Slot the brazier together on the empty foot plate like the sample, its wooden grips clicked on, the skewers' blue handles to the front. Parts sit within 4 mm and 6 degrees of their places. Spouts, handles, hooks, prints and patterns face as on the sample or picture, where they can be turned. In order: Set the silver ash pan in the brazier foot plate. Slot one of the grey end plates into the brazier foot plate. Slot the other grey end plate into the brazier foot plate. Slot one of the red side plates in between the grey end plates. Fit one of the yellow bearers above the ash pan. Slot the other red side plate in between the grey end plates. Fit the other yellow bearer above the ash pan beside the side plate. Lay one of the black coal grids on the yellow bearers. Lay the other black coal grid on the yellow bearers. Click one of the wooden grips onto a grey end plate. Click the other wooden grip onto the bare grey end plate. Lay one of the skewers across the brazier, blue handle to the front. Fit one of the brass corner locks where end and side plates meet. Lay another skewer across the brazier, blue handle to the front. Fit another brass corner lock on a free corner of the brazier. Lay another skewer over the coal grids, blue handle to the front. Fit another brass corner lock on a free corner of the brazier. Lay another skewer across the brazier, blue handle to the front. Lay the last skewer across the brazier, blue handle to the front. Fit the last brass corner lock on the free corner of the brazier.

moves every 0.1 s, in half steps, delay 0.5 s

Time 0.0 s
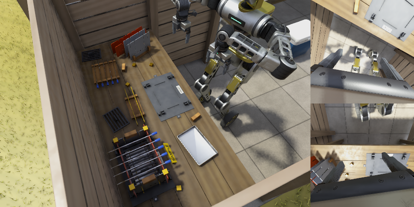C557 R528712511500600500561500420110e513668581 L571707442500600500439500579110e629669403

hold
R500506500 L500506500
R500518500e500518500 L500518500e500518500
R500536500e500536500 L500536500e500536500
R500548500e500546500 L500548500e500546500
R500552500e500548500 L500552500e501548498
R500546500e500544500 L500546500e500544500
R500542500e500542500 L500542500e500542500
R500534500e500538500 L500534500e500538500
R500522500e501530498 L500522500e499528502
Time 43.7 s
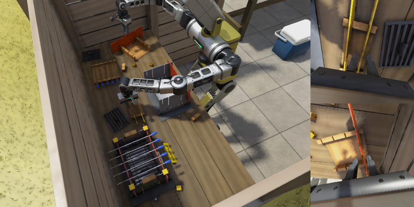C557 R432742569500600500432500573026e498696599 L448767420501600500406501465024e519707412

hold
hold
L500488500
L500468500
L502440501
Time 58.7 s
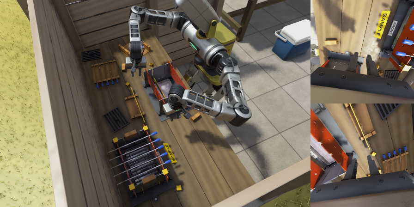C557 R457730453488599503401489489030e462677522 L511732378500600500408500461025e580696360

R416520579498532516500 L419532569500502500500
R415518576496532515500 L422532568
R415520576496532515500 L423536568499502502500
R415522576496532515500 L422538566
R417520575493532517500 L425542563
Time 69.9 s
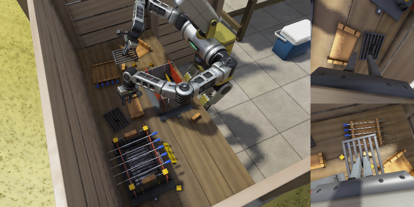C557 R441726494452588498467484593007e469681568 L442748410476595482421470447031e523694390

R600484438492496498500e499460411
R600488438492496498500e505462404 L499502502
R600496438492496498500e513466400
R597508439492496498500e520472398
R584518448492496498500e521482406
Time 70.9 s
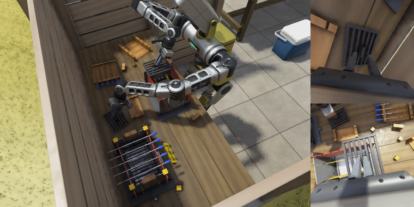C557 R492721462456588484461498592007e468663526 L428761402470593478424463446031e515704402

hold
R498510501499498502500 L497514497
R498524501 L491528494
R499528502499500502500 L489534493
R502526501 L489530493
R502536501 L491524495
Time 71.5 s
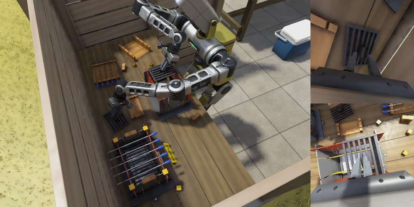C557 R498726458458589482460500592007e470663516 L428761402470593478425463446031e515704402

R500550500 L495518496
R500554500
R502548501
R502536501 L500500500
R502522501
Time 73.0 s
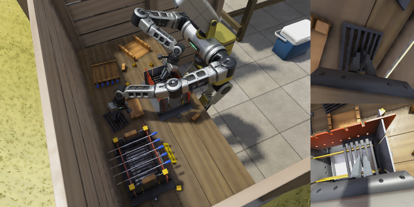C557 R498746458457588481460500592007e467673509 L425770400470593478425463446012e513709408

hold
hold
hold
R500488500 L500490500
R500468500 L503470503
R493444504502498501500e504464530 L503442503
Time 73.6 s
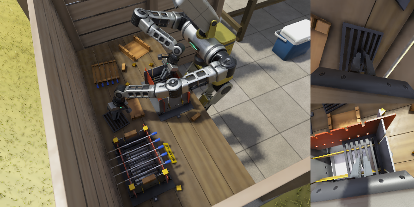C557 R498746458457588481460500592022e467673509 L425769400470593478425463446012e513708408

R480424511504492499500 L500416500
R465426524509484496512 L510398503501494502500
R448446538514478493500 L528388512506488502500
R436468545518472495500 L547396519510480501500
R431486548518468495500 L562410523513472499500
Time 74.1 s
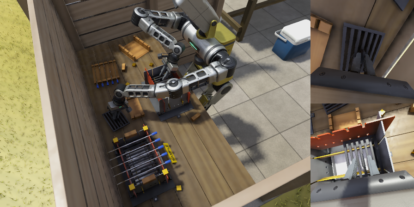C557 R498744458457588481460500592029e467672510 L426767400471593478424463446010e514707406

R431498548519468493500 L574424526515468500500
R431506548517468492500 L577438529515466500500
R432512546517468492500 L579448530515464498500
R432516546515468492500 L581456530516464496500
R432520546515466492500 L581462530513464497500
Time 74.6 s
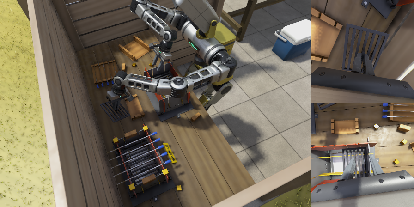C557 R487728466463591484445493583041e465668532 L432742403472594479430465438008e518694398

R431524548514466493500e511526553 L581468530513464497500
R431528548512466493500e511526542 L578472532514464495500
R432532546511466491500e510526538 L579476530514464495500
R432536546511466491500 L579480530512464495500e529488479
R432540546511466491500 L581482530510462494500e532472482
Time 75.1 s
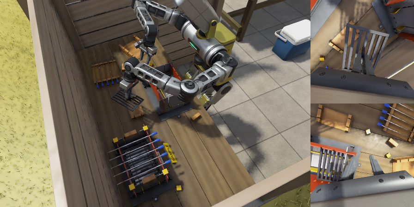C557 R468730479475596489423487562041e464678555 L452727410479597485453476415008e527686386

R431546548509466490500 L581486530510462494500e534470482
R431552548509466490500 L580490532510464494500e531478484
R434560544507468489500 L581494530510464492500e529488483
R442570538506472491500 L581498530510462492500
R457568528504478495500 L579506530508462492500
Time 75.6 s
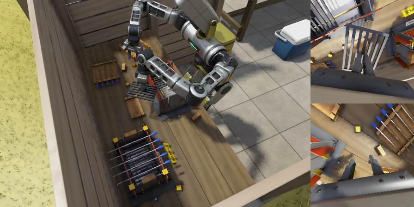C557 R449738491487599493406490533041e467685566 L474721418487599490483488402008e535683379

R477554517503486497500 L578516532508464492500
R490534506 L567524527506470493500
R498514501 L545532518504478495500
R500502500 L522526510503488497500
L509512505
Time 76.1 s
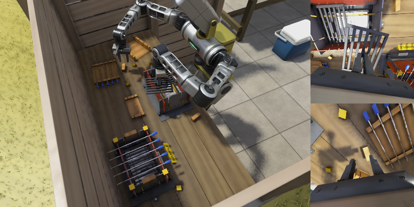C557 R431753504499600499400499504041e466692568 L495719426495600496518497402008e544679374

hold
hold
hold
R500516500 L500510500
R501532502 L500524500
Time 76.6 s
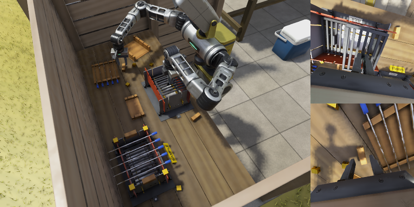C557 R428762506500600500400500498041e465695567 L510726432500600500540499408008e547681371

R501542502 L500530500
R499540502 L500528500
R500534500 L500536500
R500522500 L500548500
R502510501 L500552500
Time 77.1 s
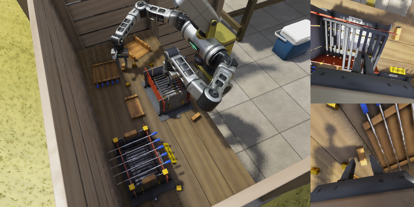C557 R428764506500600500400500498041e465696566 L510728432500600500540500408008e547681371

L500548500
R500500500 L502536501e501514496
L502524501e501508498
L500510500e501504498
hold
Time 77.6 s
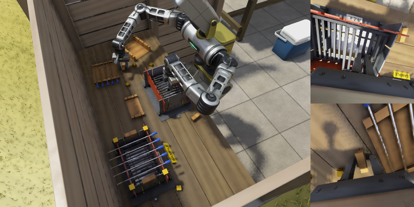C557 R428772506500600500400500498041e465699566 L510740432500600500540500408008e547687370

hold
R500500500500500500460
R500500500500500500460
R500500500500500500464
hold
hold
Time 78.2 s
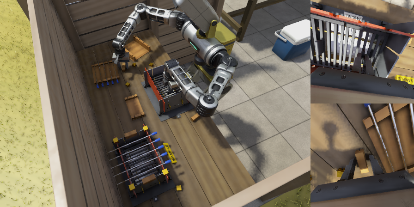C557 R428772506500600500400500498041e465699566 L510747432500600500540500408008e547691370

hold
L500504500501500498522
hold
hold
hold
R500488500 L500488500
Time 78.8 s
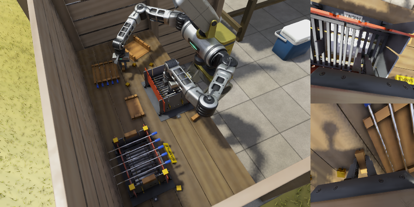C557 R428772506500600500400500498021e465699566 L510747432500600500540500408008e546691370

R500466500 L500466500
R512442493500506500500 L510442492502498499500
R533426484500516500500 L527422478506496491500
R551422472500526500500e505466505 L550422462512492485512
R565430466500534500500 L569440446516486478500
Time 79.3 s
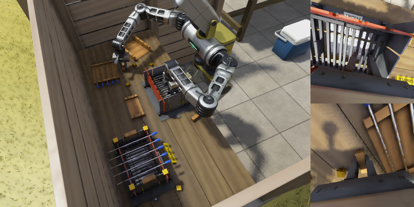C557 R428772506500600500400500498021e465699566 L510747432501600500540500408030e546691370

R570440463501538498500 L580466435518484472500
R572448464501538498500 L585488430519484468500
R572452464501538498500 L585512432519486468500
R573454462500538500500 L580536435517486469500
R571456461500538500500 L571560443514488473500
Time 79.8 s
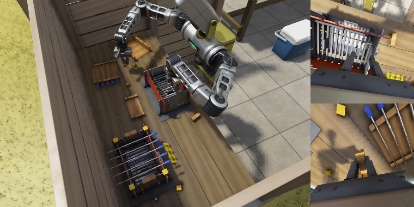C557 R436755502499600499401499512021e466694568 L518730426508599507545502411042e554686367

R571458461501540498500e493466471 L558580454510490478500
R572460464501540498500 L542594466507494483500
R572462464500538500500 L527602478503496488500
R570466463498538499500 L514592487502498494500
R570468463498540499500 L506570493e500510500
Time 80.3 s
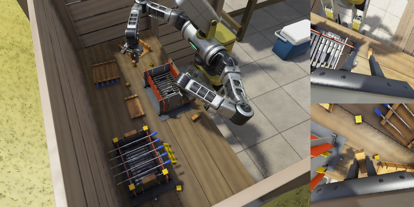C557 R456741492499600500411499546021e465687564 L540732408533591526558503418042e582693360

R572472464501540498500 L503542497498500499500e496500499
R573478462501538498500 L501518498e498500499
R563490467500534500500
R546504475500526500500
R527512485498516499500
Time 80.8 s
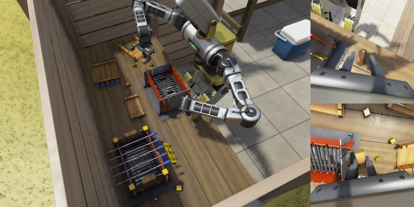C557 R475731481499600499434500575021e464678554 L548757401542585533561500421042e593701361

hold
R502502499
hold
hold
R500512500 L499516502
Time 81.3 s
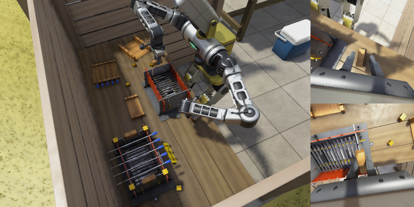C557 R492728473499600500458500591021e464670540 L548761401542585532561500421042e593702361

R501526502 L501534504502498501500
R501528502502502501500 L501542502
R500524500e497502495 L500540500
R500522500500500500500 L500532500
R500520500 L500522500
R500516500 L500510500
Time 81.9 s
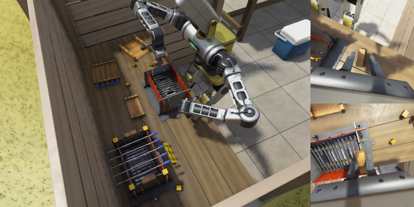C557 R492730473499600499460500591021e464670539 L548762401542585532561500421042e593702361

R500514500
R502518501
R502522501 L500500500500500500460
L498500499500500500460
L498500499500500500464
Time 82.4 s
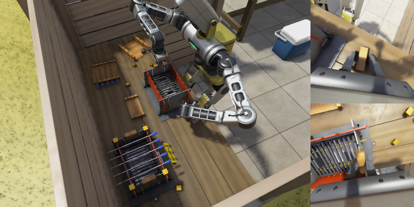C557 R492736473499600500460500592021e463672538 L549771401542585533562500422042e591704361

hold
hold
hold
hold
hold
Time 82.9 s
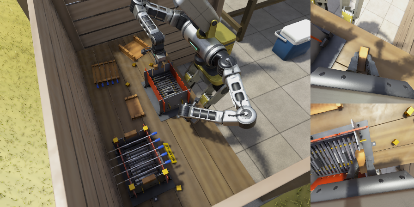C557 R492737473499600500460500592021e463673537 L549771401541585533562500422021e591704361

L498500499
hold
hold
R501518502 L498500499
R501514502
R501510502
R501504502
R502500501
R502496501
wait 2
R502496501500500500521
hold
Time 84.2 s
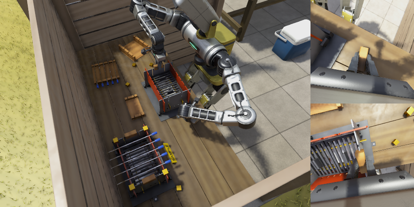C557 R492737473499600500460500592021e463673538 L548771401541585533562500422021e591704361

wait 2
R498488499 L500490500
R500466500 L500470500
R486454505500494500500 L498444501
R461456508500482500500 L493418504500502500500
R437472510501472498480 L483404508501504498500
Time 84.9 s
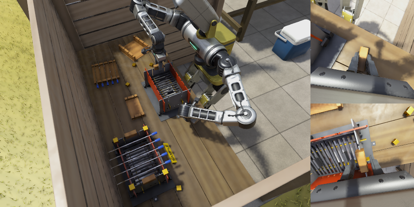C557 R493736473499600500460500592042e463672538 L548771401541585533562500422021e591704361

R422494512501466498500 L473404515501508498500
R413514514502464501500 L459408522500510500500
R410522517501462502500 L449414528500512500500e426470499
R413524516500460500500 L441422534501514498500e408468504
R413526516500460500500 L432430537501516498500e399464512
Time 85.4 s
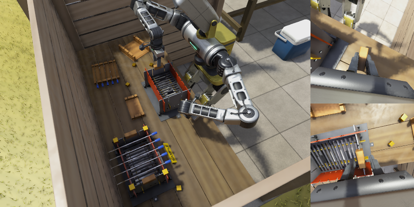C557 R489728473499600500455500589042e464671541 L548760402541585533562501421021e593702361

R411530515499462502500e498522514 L427442540500516500500e399458520
R413530514499462502500 L424456544500518500500e402444532
R413530514499460502500 L434478538502516501500e418452534
R413534516500460500500 L454504525502510501500e448476525
R413534514500460500500 L476514512500504500500e472498513
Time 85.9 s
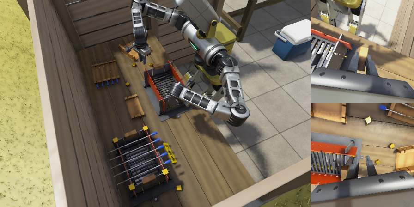C557 R468729477500600500430500572022e462679549 L538737407544585529555500416021e576695360

R414534512499460502500 L491508504
R413536514499462502500
R415538514500462500500 L500502500
R413542514500460500500
R411544513499460502500
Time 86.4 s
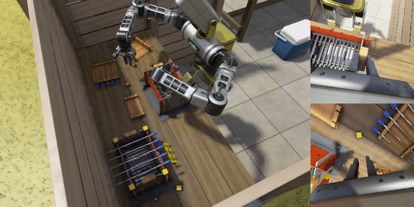C557 R442739482500600500408500539022e461685551 L519726418549584522541500409021e553684368

R413546514499460502500
R416552512499462502500
R429552510499468502500
R453546506499478502500
R475530501499488502500
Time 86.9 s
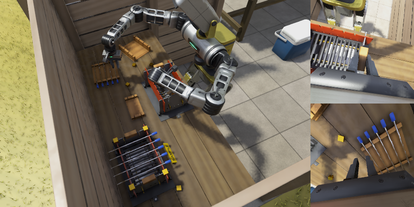C557 R418749486501600500400501503022e459692545 L517728418549585522541500409021e552684368

hold
R499502498
hold
hold
hold
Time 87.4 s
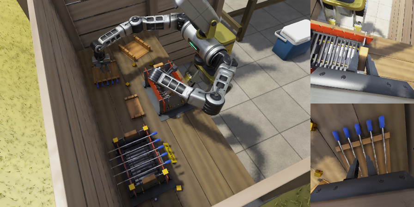C557 R399762489500600500404500473022e458700530 L517728418549585522541500409021e552684368

hold
hold
L502500501
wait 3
L500514500500502500500
L502530501
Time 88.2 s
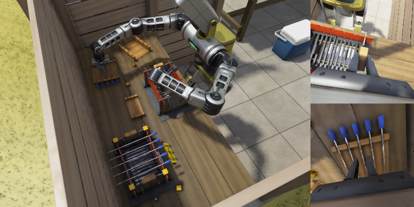C557 R398764489500600500404500472022e458701528 L517728418549585522541500409021e552684368

L502532501
L501526498499500502500
L500522500
L502520501
L502518501
L504518501
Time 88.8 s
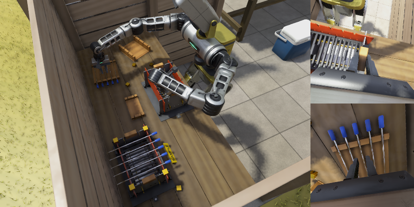C557 R398764489500600500404500472022e458701528 L518731418549585521540500408021e552686368

hold
hold
L504512501
L502508501
L500502500
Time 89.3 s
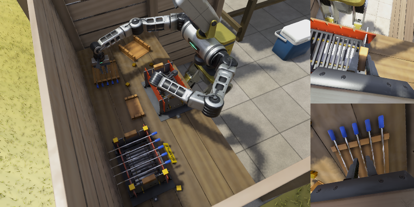C557 R398764489500600500404500472022e458701528 L518736418548585521540500408021e552688367

L500498500
L498496499
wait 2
R496512505
R495526509
R496534507
R499532504
R500526500
R500520500
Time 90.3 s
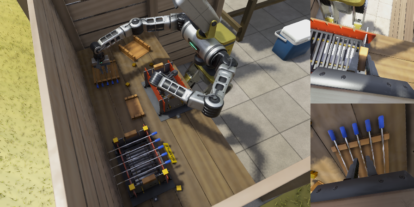C557 R398764489500600500404500472022e458701528 L518736418548585521540500408021e552688367

R500510500
hold
hold
R500500500501498498478
hold
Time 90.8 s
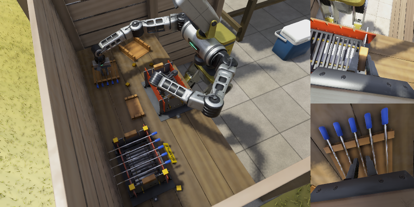C557 R397771491500600500404500472022e458705527 L518736418548585521540500408021e552688367

R500500500500500500500
hold
L498496499500500500521
hold
hold
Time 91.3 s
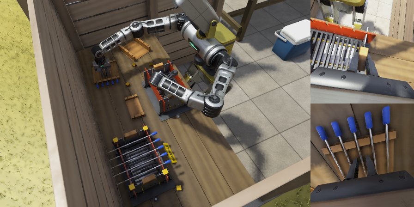C557 R397772491500600500404500471020e459706526 L518736418548585521540500408021e552688367

hold
R500490500 L502490499
R500468500 L502470501
R505442497500498500500 L500456485501502504500
R514420493500494500500 L500454461499502510500e531468494
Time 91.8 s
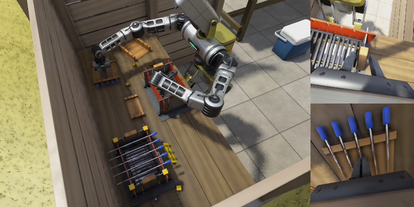C557 R397772491500600500404500471004e459706526 L518735418548585521540500408042e552688367

R533414484500488500500 L500468432497504518500e556466486
R558422470500478500500 L499492411498506524500e568492479
R576438463500470500500 L501514399497506528500e575512477
R584448457501466498500 L500522394497506528500
R589456456501464498500 L499524396495508528500
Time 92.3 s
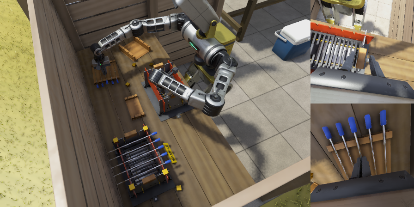C557 R397766490500600500404500471004e458702528 L518729417547586521539501408042e553686367

R589460454501464498500 L497528398495508528500
R591464454499464498500e502474499 L497530396494508529500
R594466453499462498500 L499530396492508529500
R594470453500462500500 L499530398493508527500
R594472453500462500500 L496530399493508527500
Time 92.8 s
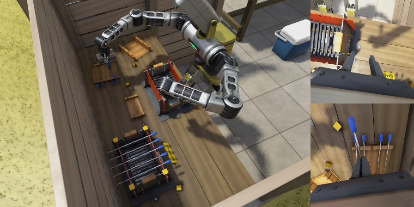C557 R413747482499600500413500451004e458692539 L518728393528594517534507406042e570684362

R592474452501464498500 L497532398493506527500
R592476452501464498500 L499532398493506527500
R592476452501462498500 L498532400493508527500
R593478455500462500500 L498534400491508526500
R593480455498464499500 L498534400491508526500
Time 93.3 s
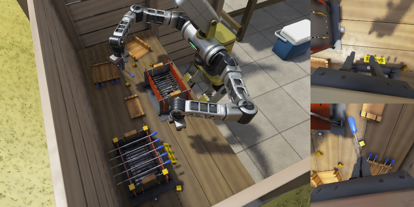C557 R435738471500600500433500426004e459685539 L517735368506599512526510404042e586691360

R592482452499464498500 L498536400490506528500
R592484452501462498500e514482440 L496538401490506528500
R592486452500462500500e520480435 L495540403491506526500
R591488454500464500500e522486433 L496542408491506525500
R591492454500464500500e527490431 L497544410491506525500
